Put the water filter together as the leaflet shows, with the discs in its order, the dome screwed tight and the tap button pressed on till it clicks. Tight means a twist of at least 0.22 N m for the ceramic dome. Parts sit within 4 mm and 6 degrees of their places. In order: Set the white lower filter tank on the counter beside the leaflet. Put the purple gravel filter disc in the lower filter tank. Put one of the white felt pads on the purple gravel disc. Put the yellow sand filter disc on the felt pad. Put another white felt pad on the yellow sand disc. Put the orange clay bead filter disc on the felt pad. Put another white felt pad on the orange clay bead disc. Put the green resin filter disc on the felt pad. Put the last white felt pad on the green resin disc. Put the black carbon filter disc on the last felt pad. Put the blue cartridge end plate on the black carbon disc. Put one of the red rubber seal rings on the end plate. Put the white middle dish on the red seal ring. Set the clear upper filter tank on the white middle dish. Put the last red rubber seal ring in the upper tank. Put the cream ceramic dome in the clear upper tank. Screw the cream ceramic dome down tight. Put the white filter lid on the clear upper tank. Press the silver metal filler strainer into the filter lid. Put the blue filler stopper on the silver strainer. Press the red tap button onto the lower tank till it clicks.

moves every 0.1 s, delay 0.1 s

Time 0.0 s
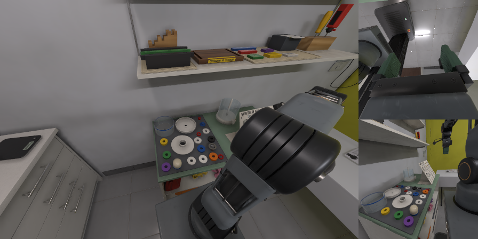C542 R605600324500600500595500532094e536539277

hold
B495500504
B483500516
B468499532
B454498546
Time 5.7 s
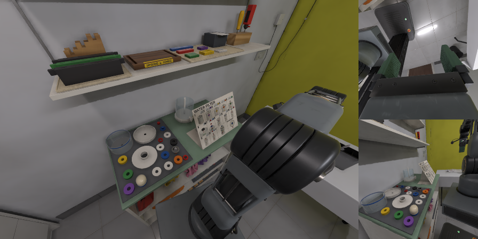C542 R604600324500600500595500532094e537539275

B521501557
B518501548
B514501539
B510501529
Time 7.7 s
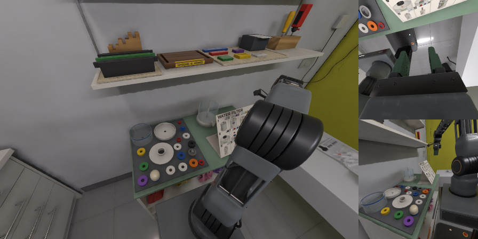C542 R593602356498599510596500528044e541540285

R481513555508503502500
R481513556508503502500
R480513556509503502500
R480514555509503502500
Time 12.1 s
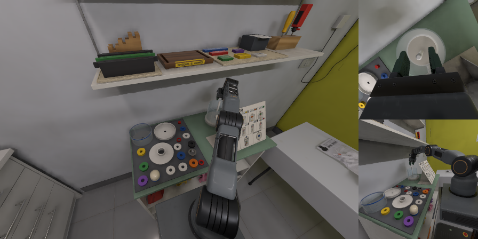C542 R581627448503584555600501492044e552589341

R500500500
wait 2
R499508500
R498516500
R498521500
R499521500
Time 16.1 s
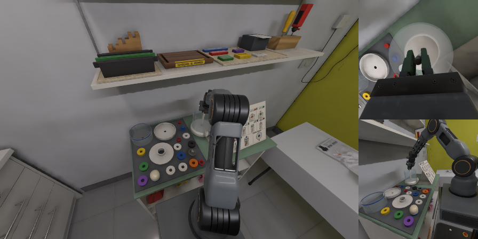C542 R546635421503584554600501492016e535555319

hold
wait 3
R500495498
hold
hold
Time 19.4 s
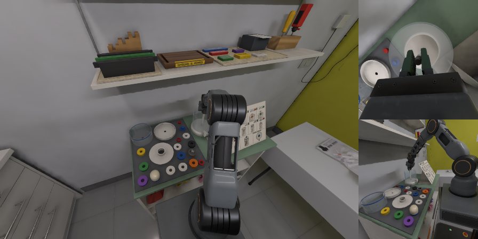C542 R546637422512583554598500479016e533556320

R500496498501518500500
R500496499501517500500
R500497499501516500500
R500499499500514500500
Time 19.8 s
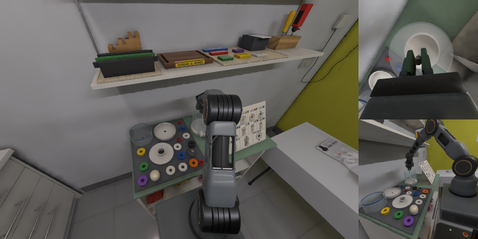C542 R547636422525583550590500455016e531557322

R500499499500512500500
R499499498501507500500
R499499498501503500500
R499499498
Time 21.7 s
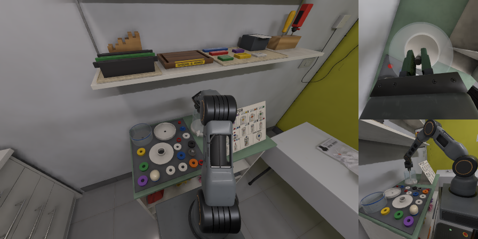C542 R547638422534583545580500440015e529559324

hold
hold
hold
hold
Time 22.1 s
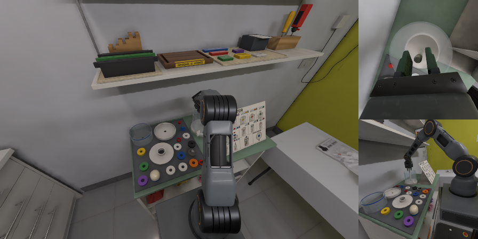C542 R547637422534583545580500440037e529558324

hold
hold
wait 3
R500501500
hold
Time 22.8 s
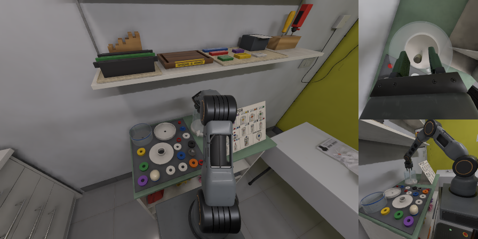C542 R547638422534583545580500440044e529559324

hold
hold
R500488500500500500528
R499476500
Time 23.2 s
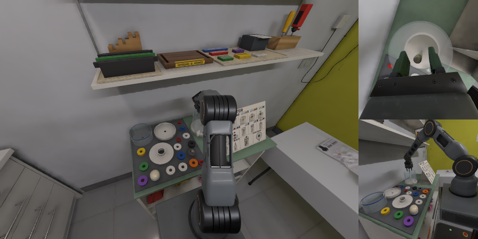C542 R547638422534583545580500440044e529559324

R496470498
R491474495499500501500
R479482488
R468491480498499502500
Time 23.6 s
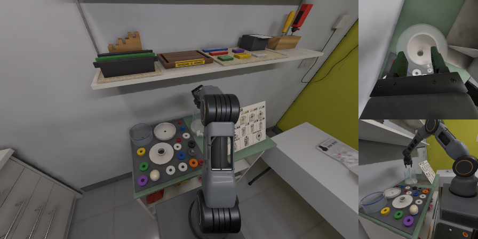C542 R544627421533583544580500440058e529555320

R459500473496499502500
R456505469495499503500
R455509466495499503500
R456512465495499503500
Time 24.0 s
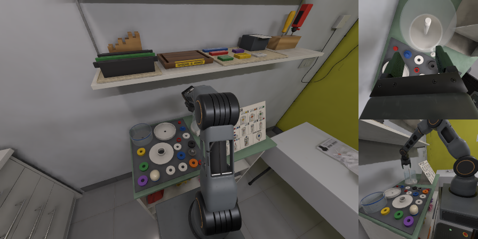C542 R527627409529587541581500442072e524550313

R457514464494499504500
R458515464494499504500
R459515462493498504500
R460515461493498504500
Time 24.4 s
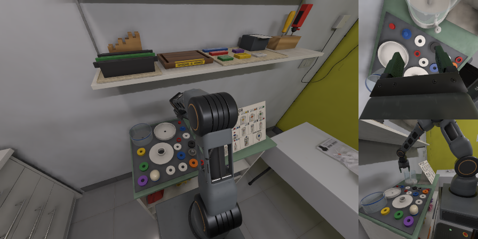C542 R509632395525591534582499443072e519547307

R461516461493499505500
R461517461493499505500
R461518460493498505500
R462518459493498505500
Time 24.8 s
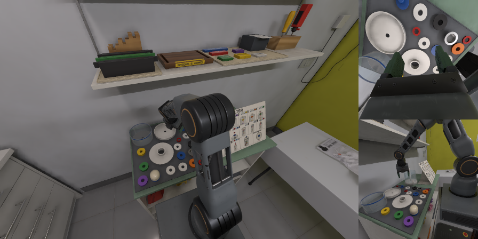C542 R493639378518595526583499445072e515546302

R463518459492498505500
R464518458492498505500
R465519458493499505500
R466519457493499504500
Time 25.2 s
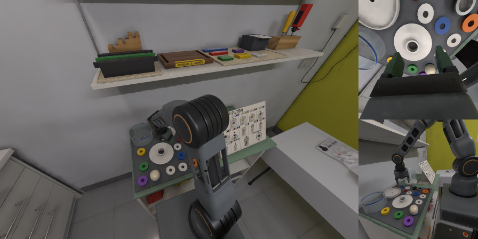C542 R478646361511598517585499447072e511545299

R466520457493499504500
R467521457493498504500
R468521457494498504500
R469522457494499504500
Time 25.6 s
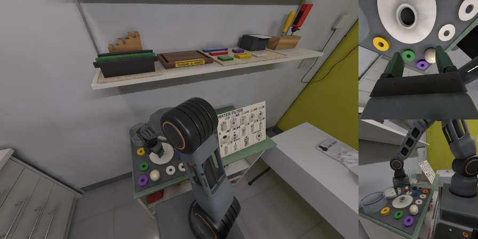C542 R464654344506599508586499449072e505546297

R470524457495499504500
R471526457495499504500
R474527460495499503500
R478529466496500503500
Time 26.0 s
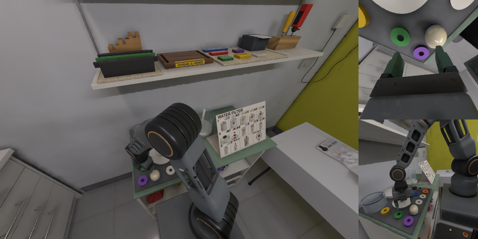C542 R452664326501600502587500451072e496549295

R486527477
R493522488499500501500
R498512496
hold
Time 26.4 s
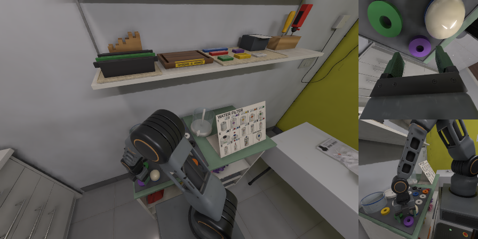C542 R446674318500600499587500451072e488554295

R500500500
hold
hold
R501509499
R503518497
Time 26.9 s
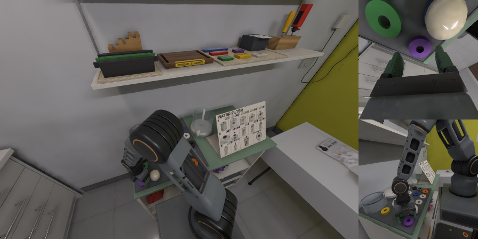C542 R446675318499600499587500451072e487554295

R503521497
R501516499
R500509500
hold
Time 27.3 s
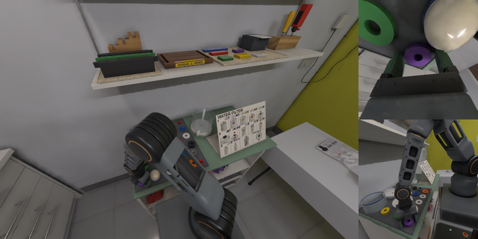C542 R447682317500600499587500451072e483558298

hold
R500500500
hold
hold
hold
R500500500500500500472
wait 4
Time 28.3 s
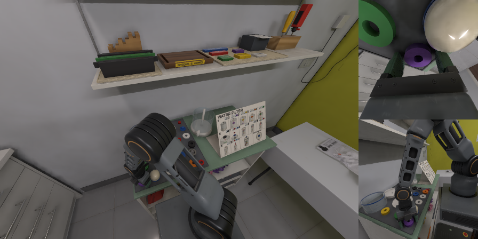C542 R447683317500600499587500451072e483559298

hold
hold
hold
hold
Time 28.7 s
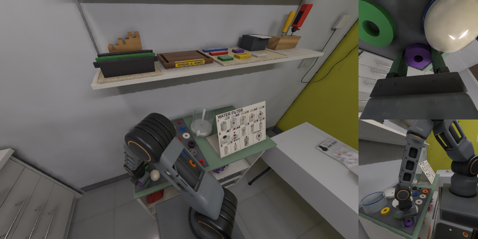C542 R447683317500600499587500451054e483559298

hold
R500486500500499500500
R501471501500498500500
R502457502500497500500
R505452505499496500500
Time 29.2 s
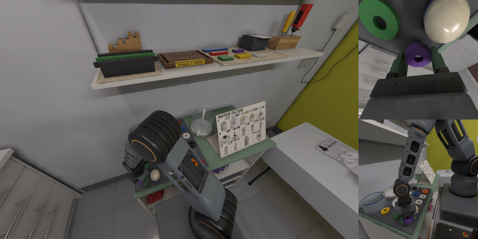C542 R447675317499600499588500453054e486555296

R509453510499495500500
R514459515500494500500
R520465522500494500500
R526470528500493499500
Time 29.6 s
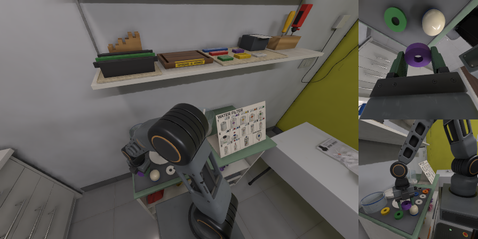C542 R452656322499600499592501460054e499546291

R531474533500493499500
R534477537500492500500
R537481539500491500500
R538484540501490500500
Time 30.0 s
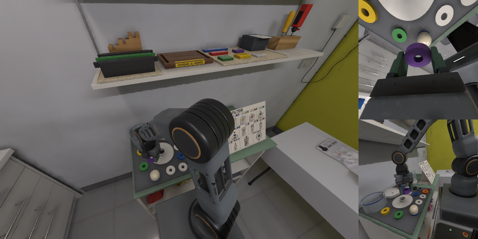C542 R465646336499600498595501470054e510543290

R538486541501490499500
R539487541500490499500
R539488542500490499500
R540489542501490500500
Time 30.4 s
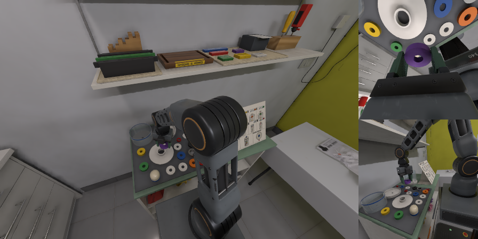C542 R481640352499600498599501484054e516542292

R540491542501490500500
R539491541500490500500
R539492542500490499500
R539492542500490499500
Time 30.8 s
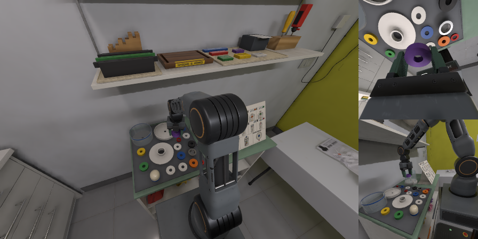C542 R497635369498600498600501498054e519544299

R540493542501490500500
R540493542501491500500
R540493542500491499500
R539494542500491499500
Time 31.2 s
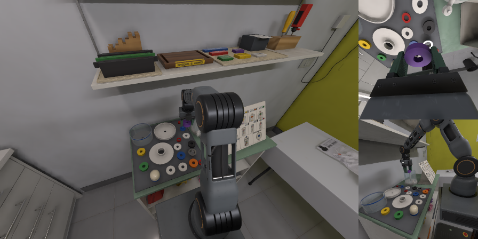C542 R514632386499600498599502512054e523548309

R539495542500492500500
R539494542501492500500
R539494542501493500500
R539495541500494500500
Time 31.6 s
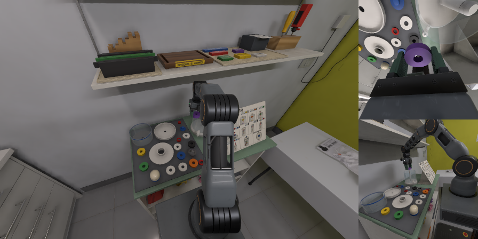C542 R530629403499600498597502524054e529556321

R536497539500495500500
R532500536501496500500
R521503526501497499500
R511506516
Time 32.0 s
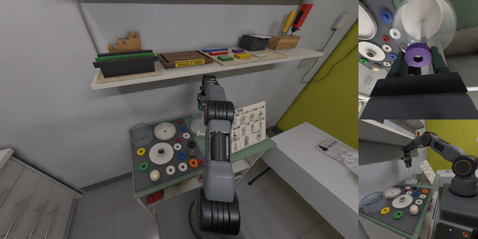C542 R545628419499600497595502531054e535571335

R503505507
hold
hold
hold
hold
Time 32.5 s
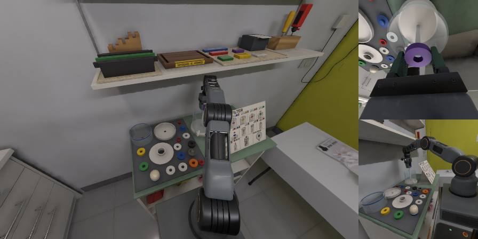C542 R546629421500600498595501531054e537577339

R499503499
R499507499
R500512499
R500516500
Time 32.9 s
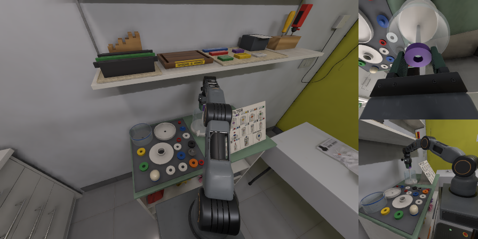C542 R546631421500600498595501531054e536576338

R500524500
R500531500
R500531500
R500524500
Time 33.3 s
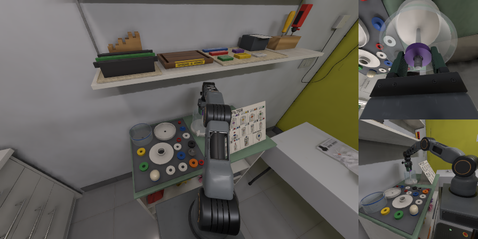C542 R546642421500600498595501531054e537578339

R500513500
hold
R500500500
hold
R500500500500500500514
R500500500500500500511
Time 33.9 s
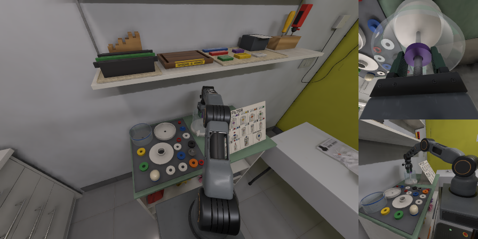C542 R546647421500600498595501531054e537579340

hold
hold
hold
hold
